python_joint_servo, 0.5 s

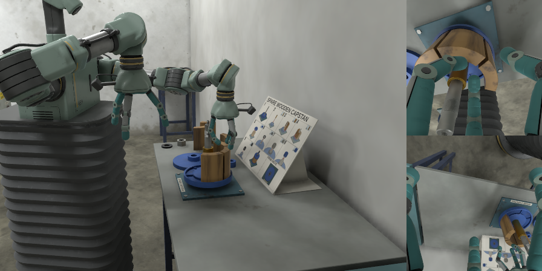R joints 116 63 -91 119 -116 130 101, 383 -320 327, 0 0 -100, 0 100 0, 142, tips 0 -82 147, 71 41 147, -71 41 147. L joints 81 -1 -64 55 117 -136 -138, 598 -5 186, -1 3 -100, 51 -86 -3, 40, tips 0 46 146, 17 -10 147, -16 -10 146. Torso joints 384. Base. Camera 678 -1242 599, -12 95 -30, 99 12 0
right.servo_j([2.018, 1.105, -1.584, 2.073, -2.026, 2.272, 1.760])
right.gripper.move(0.142)
right.move_thumb(0.000, -0.082, 0.147)
right.move_index(0.071, 0.041, 0.147)
right.move_middle(-0.071, 0.041, 0.147)
left.servo_j([1.409, -0.022, -1.111, 0.954, 2.040, -2.376, -2.401])
left.gripper.move(0.040)
left.move_thumb(0.000, 0.046, 0.146)
left.move_index(0.017, -0.010, 0.147)
left.move_middle(-0.016, -0.010, 0.146)
torso.move(0.384)
base.move(0.000, 0.000, 0.000)

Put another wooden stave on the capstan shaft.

right.servo_j([2.019, 1.102, -1.582, 2.074, -2.025, 2.273, 1.764])
left.servo_j([1.420, 0.072, -1.050, 0.748, 1.887, -2.261, -2.193])
left.move_thumb(0.000, 0.045, 0.146)
left.move_index(0.017, -0.009, 0.147)
left.move_middle(-0.016, -0.009, 0.146)
